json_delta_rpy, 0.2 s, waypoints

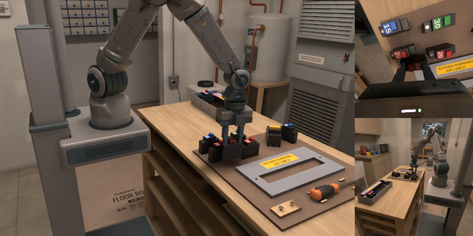R 403 -288 91, 0 0 -100, 99 -15 0, 41. Base. Camera -120 -970 521, 39 84 -38, 91 -42 0

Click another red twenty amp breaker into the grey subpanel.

{"arm": {"position": {"x": 17.6, "y": 38.2, "z": 70.8}, "rotation": {"roll": 0.4, "pitch": 0.0, "yaw": -12.6}, "grip": 0.28}, "base": {"forward": 0.1, "left": 0.0, "turn_left": 0.0}}
